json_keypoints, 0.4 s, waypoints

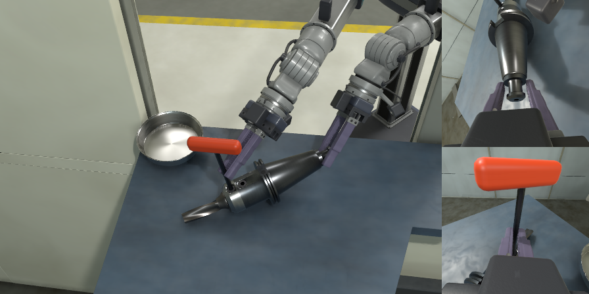R 850 169 121, 87 17 -46, 15 -99 -7, 7. L 655 232 69, 72 14 -68, -35 -77 -53, 35. Camera 1184 698 930, -34 -55 -76, -81 58 -6
{"right": {"points": [745.6, 148.6, 175.8, 848.1, 182.2, 121.5, 852.2, 155.5, 119.6]}, "left": {"points": [568.1, 214.5, 150.1, 645.1, 210.4, 54.1, 664.1, 253.1, 83.4]}}

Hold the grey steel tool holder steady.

{"right": {"points": [744.3, 177.5, 175.5, 851.8, 189.0, 120.3, 848.7, 152.1, 119.0]}, "left": {"points": [568.9, 214.7, 151.0, 652.4, 223.5, 64.6, 659.5, 239.3, 75.5]}}
